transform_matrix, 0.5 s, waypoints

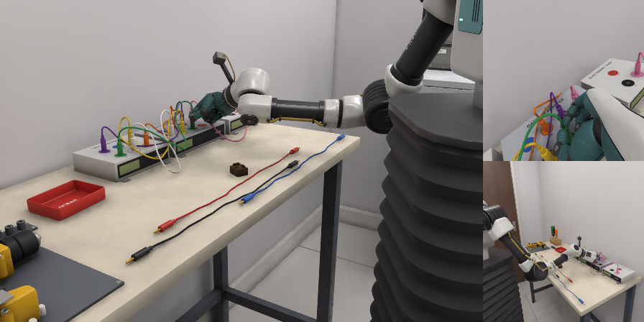R 575 -496 73, 80 7 -60, 9 -100 0, 0, tips 18 35 106, 19 52 107, 6 45 63, -10 42 56, -22 42 51. Base. Camera 377 740 390, 4 -94 -33, -100 -4 -1
matrix: 0.593 0.088 0.800 0.575 0.050 -0.996 0.072 -0.496 0.803 -0.003 -0.596 0.073; gripper: 0.000; thumb: 0.018 0.035 0.106; index: 0.019 0.052 0.107; middle: 0.006 0.045 0.063; ring: -0.010 0.042 0.056; little: -0.022 0.042 0.051
base: 0.000 0.000 0.000

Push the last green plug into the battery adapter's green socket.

matrix: 0.604 0.082 0.793 0.568 0.045 -0.997 0.068 -0.495 0.796 -0.006 -0.605 0.081; gripper: 0.011; thumb: 0.017 0.029 0.106; index: 0.017 0.066 0.107; middle: 0.006 0.044 0.073; ring: -0.010 0.041 0.064; little: -0.021 0.039 0.058
